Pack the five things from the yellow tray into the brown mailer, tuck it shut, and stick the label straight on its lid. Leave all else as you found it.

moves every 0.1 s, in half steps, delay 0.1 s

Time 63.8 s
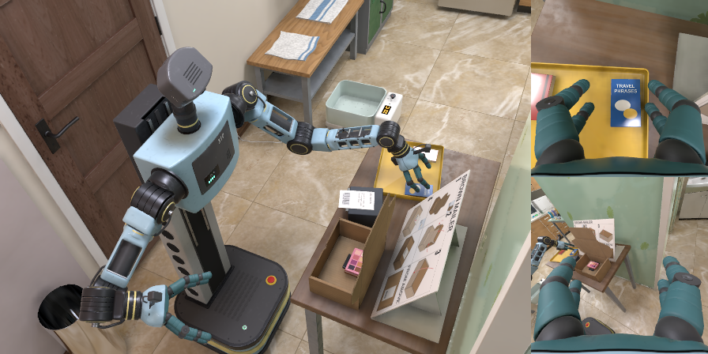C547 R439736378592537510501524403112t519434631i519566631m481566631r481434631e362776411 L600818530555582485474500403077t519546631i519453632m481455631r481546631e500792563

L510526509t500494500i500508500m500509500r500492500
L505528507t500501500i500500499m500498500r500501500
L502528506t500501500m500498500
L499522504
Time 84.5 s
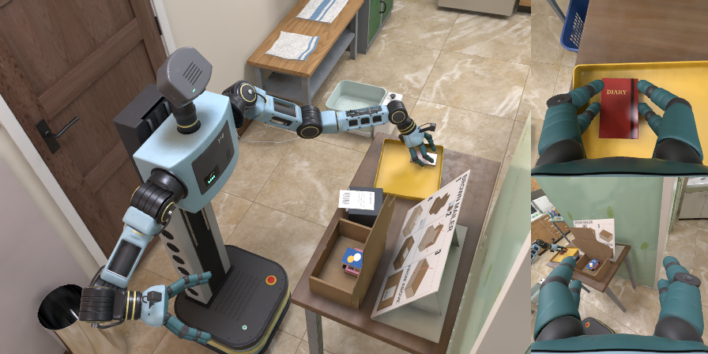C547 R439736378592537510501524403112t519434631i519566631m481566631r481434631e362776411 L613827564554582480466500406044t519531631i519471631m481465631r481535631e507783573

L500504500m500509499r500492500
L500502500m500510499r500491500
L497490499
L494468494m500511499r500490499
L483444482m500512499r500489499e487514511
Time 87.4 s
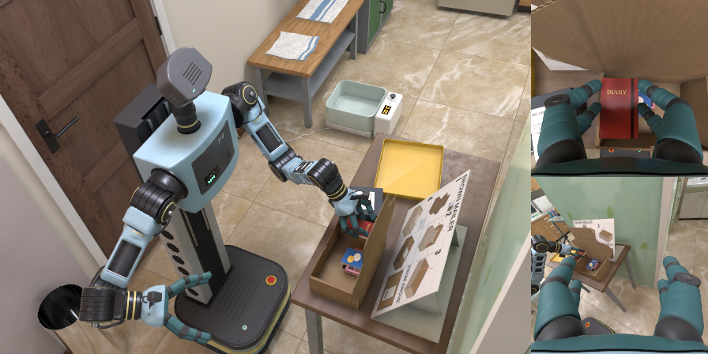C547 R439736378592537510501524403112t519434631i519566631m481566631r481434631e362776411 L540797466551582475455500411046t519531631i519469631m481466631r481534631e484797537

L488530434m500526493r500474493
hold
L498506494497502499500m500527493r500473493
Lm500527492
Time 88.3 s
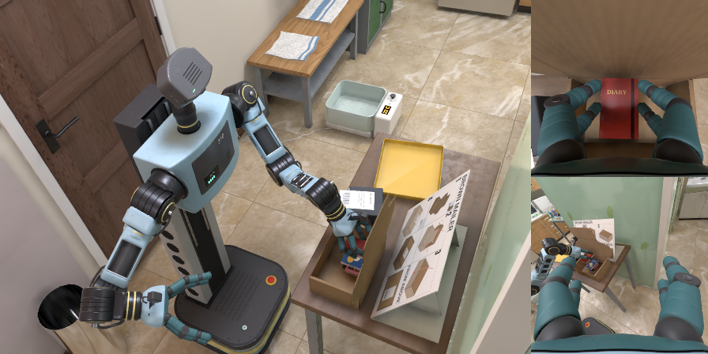C547 R439736378592537510501524403112t519434631i519566631m481566631r481434631e362776411 L538802455551582473453500412046t519531631i519469631m481466631r481534631e482794531

L499568503m500530491e491518522
L499564503r500469491
L499554503m500531491
L499540503m500531490r500468490
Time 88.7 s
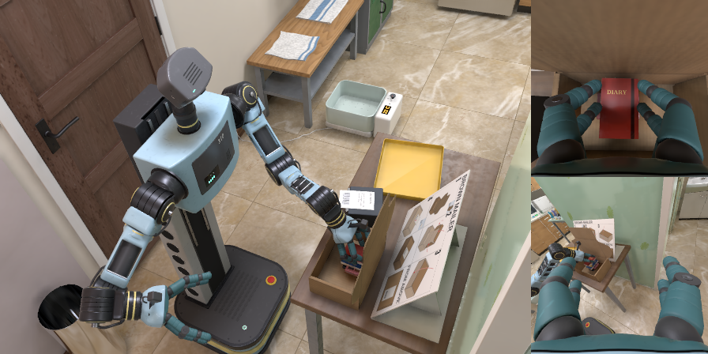C547 R439736378592537510501524403112t519434631i519566631m481566631r481434631e362776411 L538812455551582473453500412046t519531631i519469631m481466631r481534631e481797534

L499524503m500532490
Lr500467490
hold
Lm500533489r500466489
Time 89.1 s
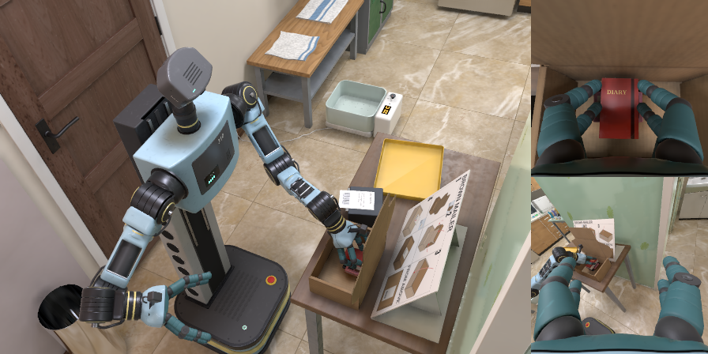C547 R439736378592537510501524403112t519434631i519566631m481566631r481434631e362776411 L538817455551582473453500412046t519531631i519469631m481466631r481534631e480798535

hold
Lm500534489r500465489
Lm500534488
Lm500535488r500464488
L499500504
Lr500463488
Lm500536487r500463487
hold
Lr500462487
Lm500537487
Lt500506500i500494500m500524494r500474493
Lt500514500i500490500m500490500r500510500
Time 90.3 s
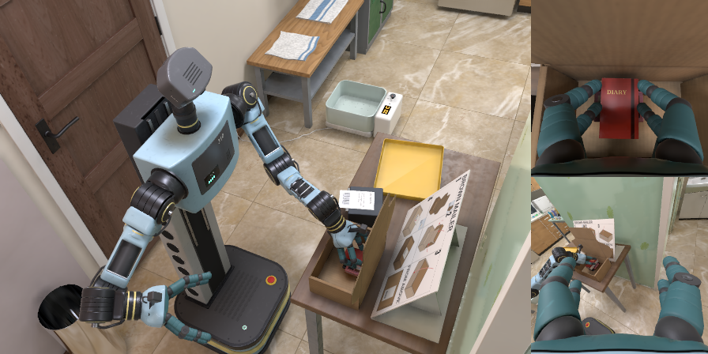C547 R439736378592537510501524403112t519434631i519566631m481566631r481434631e362776411 L538817455551582473453500412046t519531631i519469631m481466631r481534631e480798535

Lt500513500i500490500
Li500491500m500490500r500510500
Li500493500m500490499r500510499
Lm500495500r500506500
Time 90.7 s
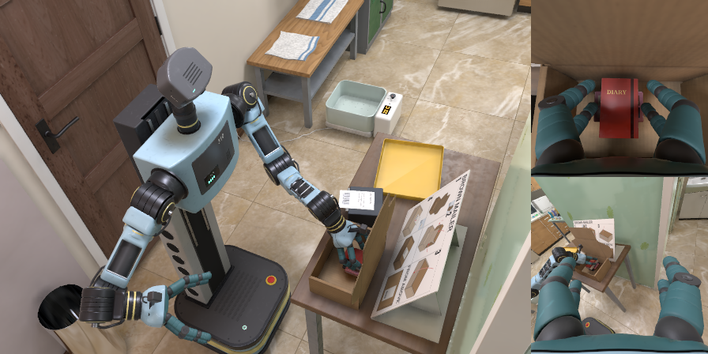C547 R439736378592537510501524403112t519434631i519566631m481566631r481434631e362776411 L538817455551582473453500412069t519545631i519459631m481458631r481542631e480798535

Lm500498500r500502500
hold
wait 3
Re514508497
Re527514493
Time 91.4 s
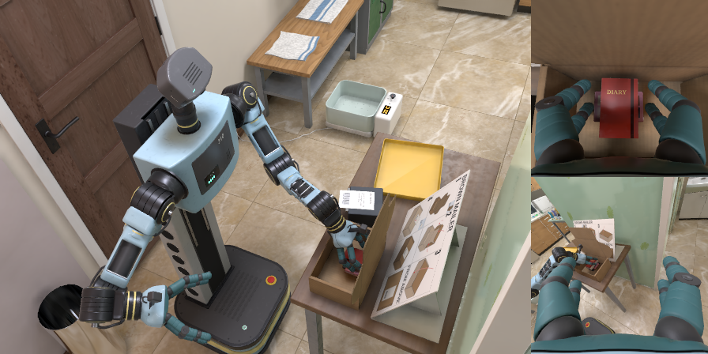C547 R439736378592537510501524403112t519434631i519566631m481566631r481434631e362776411 L538817455551582473453500412074t519545631i519455631m481454631r481546631e480798535

R506504504498498501500t500507500i500493500m500493500r500507500e533518491 L499496503t500493500i500507500m500507500r500493500
R532520512495490504500t500512500i500488500m500488500r500512500e526512491 L495476504t500489500i500512500m500512500r500488500
R558536520491482505500t500511500i500489500m500489500r500511500 L490450508500502500500t500489500i500512500m500512500r500488500
R577548526489478506500t500511499i500489499m500489499r500511499 L487424517500508500500t500488500i500512500m500512500r500488500
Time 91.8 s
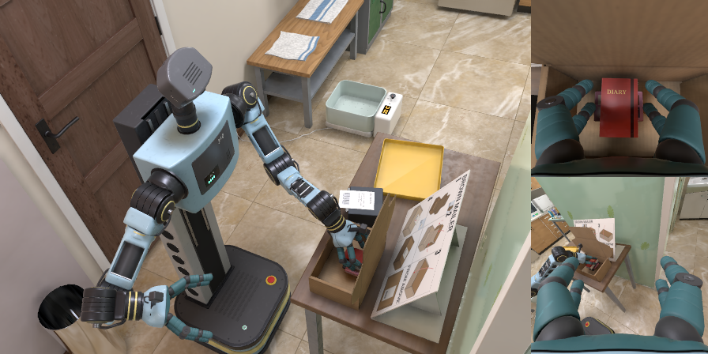C547 R441737378592538512503524403103t519441632i519560632m481560632r481440632e366778410 L538816455551582473453500412064t519539631i519460631m481459631r481541631e480798535

R584552528489476506500t500511500i500489500m500489500r500511500e521498488 L484408527497516499500t500488500i500512500m500512500r500488500
R586552529488474508500t500511500i500489500m500489500r500511500 L483398538496526499500t500498500i500503500m500503500r500497500
R588552529488474508500t500512500i500488500m500488500r500512500 L487394549495534498500t500492498i500512497m500513497r500487497
R588552529487474506500t500512500i500489500m500489500r500511500 L493394560495542498500t500496499i500504499m500504499r500496499e537492527
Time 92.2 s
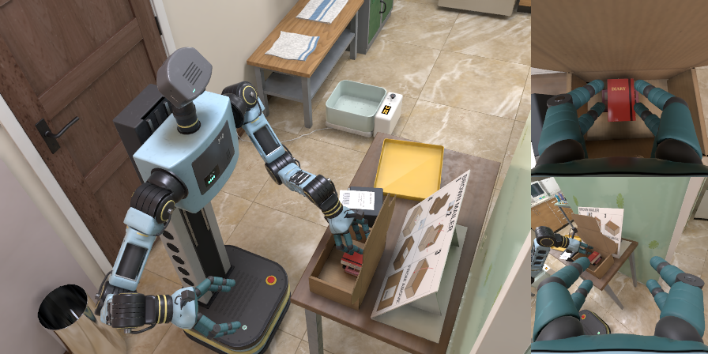C547 R454745382588542522515518403076t519455631i519547631m481547631r481453631e369778408 L536802459549581468447499415039t519527631i519472631m481471631r481529631e482797535

R588552529487474506500t500512500i500489500m500489500r500511500 L500398566495546498500t500490498i500512497m500513497r500487497
R589550531487474506500t500512500i500488500m500488500r500512500 L508404571495548498500t500501501i500499501m500500501r500500501
R589550531487474506500t500507500i500488500m500488500r500512500 L515414575495548498500t500495499i500508499m500508499r500491499
R588552529487474506500t500505500i500494500m500494500r500505500 L523420579494550496500t500504501i500496502m500496502r500504502
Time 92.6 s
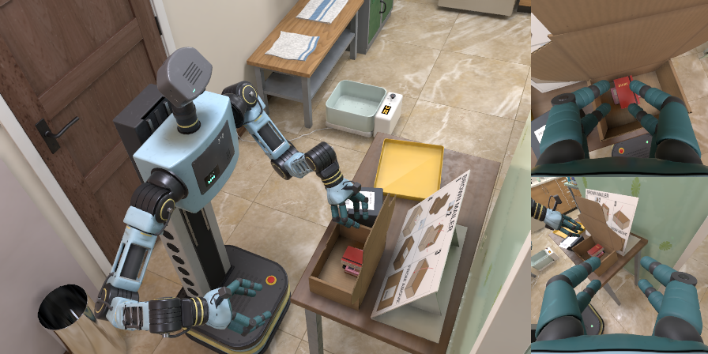C547 R471754388581549533531512406044t519471631i519532631m481532631r481468631e374771401 L535783469539579453425497433026t519521630i519480630m481480630r481520630e489795541

R588552527487476506500t500504500i500494500m500494500r500506500 L530430581492550496500m500496501r500504501e556474546
R587552525487476506500t500505499i500493498m500493498r500507498 L541442581492550496500t500504501e565468566
R587550525487476506500t500512497i500482495m500482495r500519495 L553456579492550496500e569462584
R589550526486476507500t500500499i500499500m500499500r500501500 L561472572492550496500e564458592
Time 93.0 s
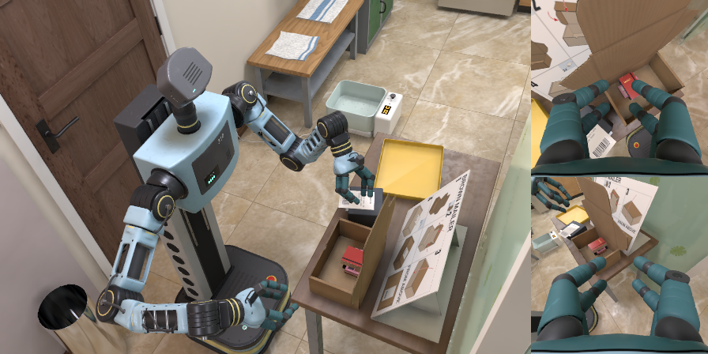C547 R483762392574554540543508410033t519476631i519525631m481525631r481475631e380765397 L539772480528576442411497454030t519524631i519478631m481477631r481523631e496792547

R591550530486474507500t500497501r500497501 L568490563492550496500i500499500e555456593
R591550530486474507500 L574510548493548498500e543458576
R591550532486474507500 L576528537491548499500e532464548
R591552532486474507500 L575544521490548497500
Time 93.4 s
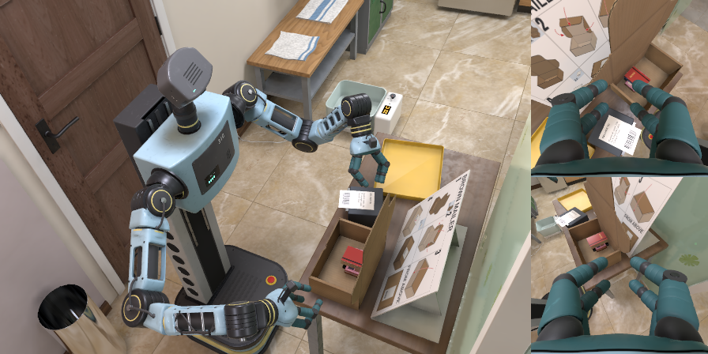C547 R498770396565560547556504417029t519477631i519523631m481523631r481478631e397768395 L550770490511574434402497481032t519524631i519476631m481476631r481524631e505786561

R591552532487474506500 L570556507490548497500
R589552531487474506500 L564564495492548496500
R582548529487476506500 L556564489492544496500
R558534520489484506500 L537546489494530496500
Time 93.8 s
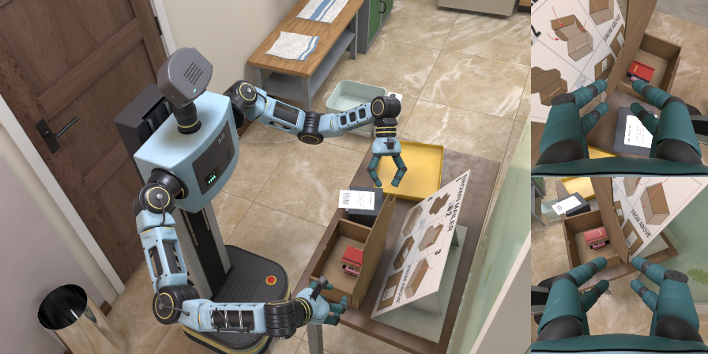C547 R513779401554566552568502427031t519476631i519524631m481524631r481476631e416768399 L562778492492571430400498509032t519524631i519476631m481476631r481524631e510780562

R530518513
hold
hold
hold
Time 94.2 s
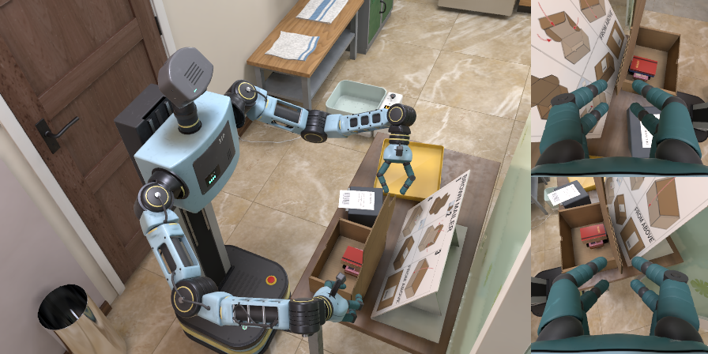C547 R520783403549570553573500432031t519476631i519524631m481524631r481476631e425766402 L566783491484569429402500522032t519524631i519476631m481476631r481524631e512776560

hold
hold
L498502501
R496502501 L496502501
hold
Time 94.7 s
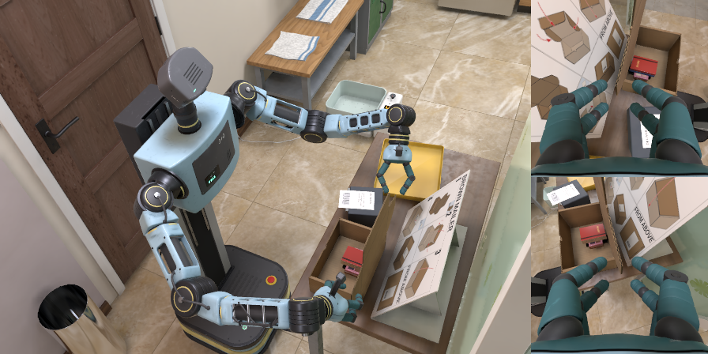C547 R520783403549570553573500432031t519476631i519524631m481524631r481476631e425766402 L566783490484569430402500522032t519524631i519476631m481476631r481524631e512776560

hold
hold
R509518514t500505500i500495500m500495500r500505500 L494518483t500495500i500505500m500505500r500495500
R522534526 L492534465
R531546536t500505500i500495500m500495500 L490546453t500495500i500505500
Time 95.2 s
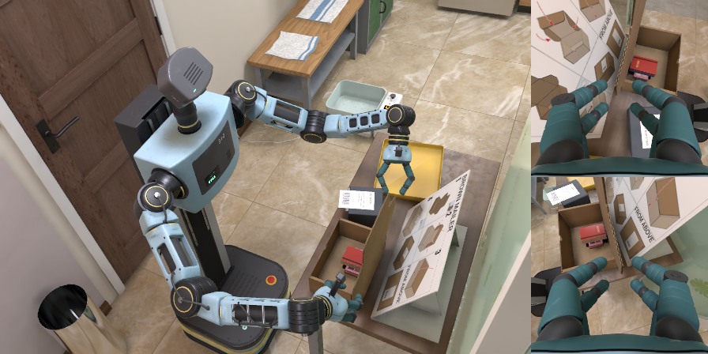C547 R520784404549570552573500432030t519477631i519523631m481523631r481477631e425767402 L566784490484569430402500522030t519523631i519477631m481477631r481523631e512777560

R531546536t500504500i500495500m500495500r500504500 L488548453t500495500i500505500m500505500r500495500
R522534526t500507498i500489497m500489497r500510497 L491534467t500496499i500506499m500506499r500494499
Rt500502500i500498500m500498500r500503500 Lt500498500i500502500m500503500r500497500
Rt500508497i500488496m500488496r500511496 Lt500494498i500509497m500508497r500492497
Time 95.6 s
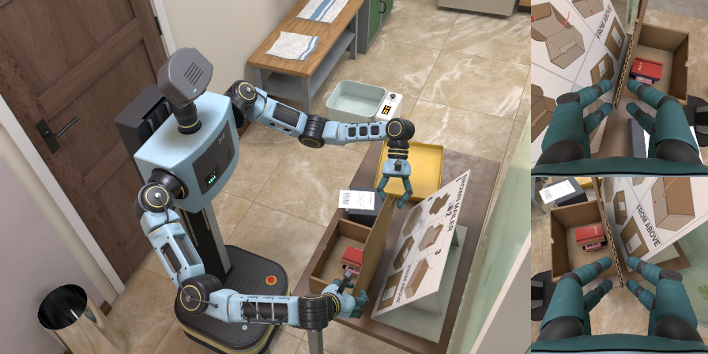C547 R525791409549570553573500432016t519484631i519516631m481516631r481484630e428769405 L565791482484569430402500522017t519516631i519483631m481483631r481517631e510779556

Rt500498501i500503501m500503501r500498501 Lt500500501i500499500m500499500r500501500
Lm500498501r500502501
Rm500506502 Lt500503501
Ri500497501m500502501r500502501 Lt500495500i500503501m500503501r500497501
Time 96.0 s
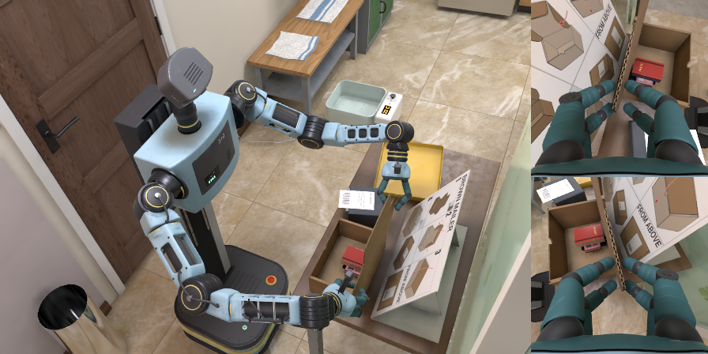C547 R526792410549570553573500432013t519484631i519514630m481514630r481486630e428770405 L564792482484569430402500522014t519515631i519485630m481485630r481515630e510779556

Ri500496501r500503501 Li500503501
Rr500504501 Li500504500m500505500r500495500
Ri500495500r500504500 Lt500499500i500505500m500505500r500495500
Ri500494500r500505500 Li500505500m500500499r500495500
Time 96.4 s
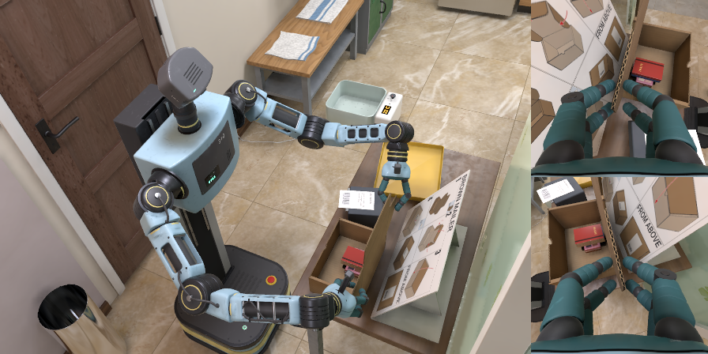C547 R526792410549570553573500432011t519484631i519512631m481516631r481488631e428770405 L564792482484569430402500522008t519511631i519487631m481487631r481512631e510779556

Ri500494500r500505500 Li500505500r500495500
Rr500505500 Li500505500m500499500r500495500
Rt500507498i500491496m500490497r500508496 Lt500494498i500507497m500508497r500493497
Rt500518492i500477485m500474487r500523486 Lt500483492i500521487m500524488r500479487
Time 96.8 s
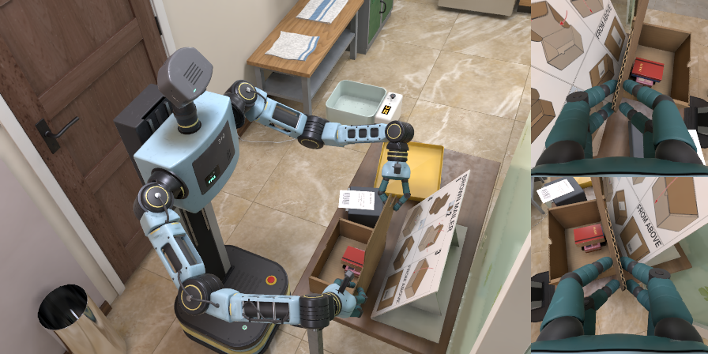C547 R526792410549570553573500432006t519484631i519506631m481516631r481493631e428770405 L564792482484569430402500522003t519512631i519493631m481487631r481506631e510779556

Rt500526486i500466473m500463476r500534474 Lt500475485i500532475m500536476r500468475
Rt500524486i500465470m500465474r500535471 Lt500473482i500535471m500538472r500466471
Rt500522487m500466475 Lt500475484i500534472r500467472
R491500505499508498500 L491500505500492500500r500467473
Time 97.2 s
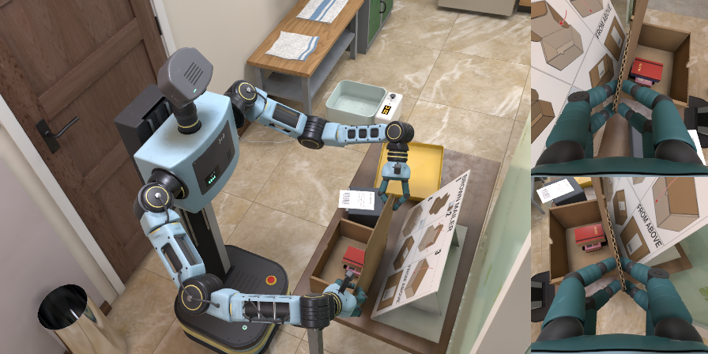C547 R526792410549570553573500432000t519490629i519503630m481509629r481496630e428770405 L564792481484569430402500522000t519508630i519496630m481491630r481503629e510779556

R481502513499524498500 L477500508500478500500
R472502522500536500500 L465502510500464500500
R467502528500544500500 L457502511500456500500
R471502531502546499500 L458502506500454500500
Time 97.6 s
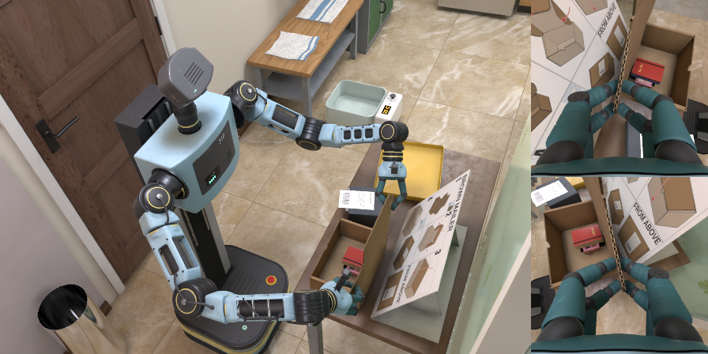C547 R524792411554570547566500425000t518490629i519503630m481509629r481496629e423773403 L562792482491570429401500513000t518508630i519496630m481491630r481503629e507784559

R478502533502546499500 L462502500498454501500
R484502533502546499500 L465500495499454503500
R488502534502546499500 L466500493499454503500
R490502533501546497500 L467500490498454501500
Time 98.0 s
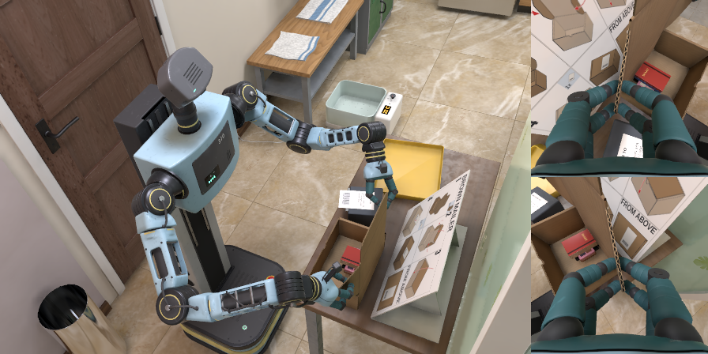C547 R520792415564570531543500410000t518491628i519503630m481509629r481496629e412776402 L557792484511570429401501486000t518508629i519495630m481491630r481503629e499792564

R493502534501546497500 L468502488497454499500
R495502534499546496500 L469502485497454499500
R497502535499546496500 L471502483497454499500
R497502535499546496500t500520489m500466475 L470502481497454497500
